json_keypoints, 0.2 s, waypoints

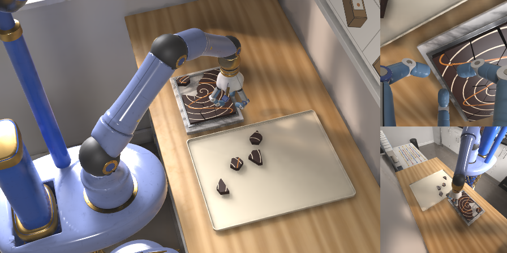R 518 265 899, 0 0 -100, -53 85 0, 43, tips 0 -30 133, 26 14 132, -25 14 133. Base. Camera 118 -1040 2428, 12 63 -77, 96 -28 -8
{"arm": {"points": [518.6, 264.4, 1019.3, 535.2, 238.0, 899.3, 501.7, 291.2, 899.4], "thumb": [0.0, -29.9, 132.5], "index": [25.6, 14.4, 132.5], "middle": [-25.2, 14.4, 132.8]}, "base": [0.0, 0.0, 0.000]}

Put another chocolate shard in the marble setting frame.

{"arm": {"points": [535.1, 205.5, 1017.5, 540.8, 174.7, 897.5, 529.7, 236.5, 897.5], "thumb": [0.0, -30.0, 132.5], "index": [25.4, 14.2, 132.4], "middle": [-24.6, 13.9, 132.8]}, "base": [0.1, -0.1, 0.000]}
